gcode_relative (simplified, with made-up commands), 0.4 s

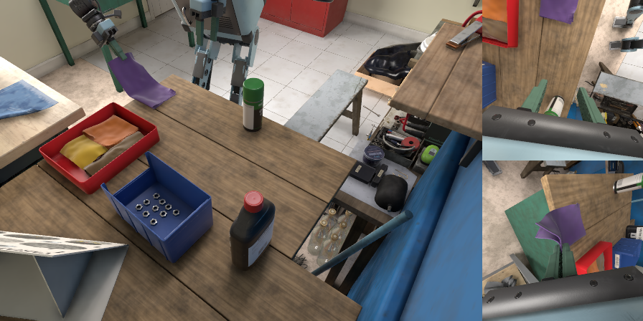R 445 -171 112, 18 65 -74, 20 71 67, 3. L 434 179 243, 20 -6 -98, -94 27 -21, 54. Base. Camera 1281 628 750, -61 -24 -75, -36 93 -1

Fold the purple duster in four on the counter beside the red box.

T1 G91 G1 X-0.1 Y-1.6 Z1.6 A-0.7 B0.3 C-0.5 S0.0
